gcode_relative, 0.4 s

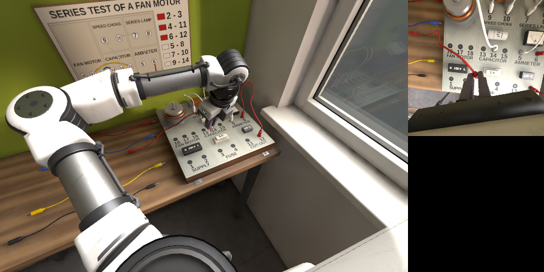R 647 -203 147, 26 10 -96, 38 -92 1, 11. Base. Camera 244 -28 567, 63 -24 -74, -35 -94 0

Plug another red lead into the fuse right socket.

G91 G1 X-33.9 Y-66.4 Z-24.9 A7.5 B-17.9 C-22.9 S0.0
